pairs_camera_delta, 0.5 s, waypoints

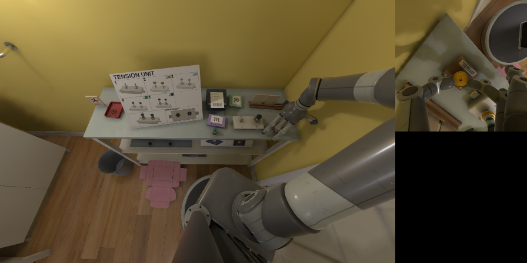R 468 -40 776, 0 44 90, -75 59 -30, 24, tips 0 -26 159, 30 103 172, 0 22 160, -30 104 172. Camera 714, 0 -44 -90

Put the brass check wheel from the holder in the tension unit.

position x=-36 y=-34 z=-57 rotation rx=+0.0 ry=-0.5 rz=-1.3 grip=-15 thumb thumb_x=+0 thumb_y=+10 thumb_z=-5 index index_x=+0 index_y=-8 index_z=+3 middle middle_x=+0 middle_y=-15 middle_z=-7 ring ring_x=+0 ring_y=-8 ring_z=+4
